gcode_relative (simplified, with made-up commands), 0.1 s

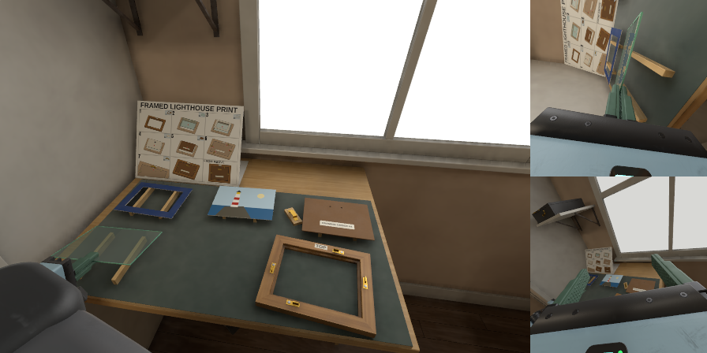R 437 -133 519, 71 69 -11, 69 -72 -7, 110. L 285 581 80, 90 32 -30, -28 -10 -95, 1. Base. Head 26 35. Camera 120 39 589, 74 36 -57, 44 -90 0

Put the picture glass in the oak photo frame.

T2 G91 G1 X-0.7 Y-0.8 Z5.2 A0.0 B0.0 C0.0 S0.0
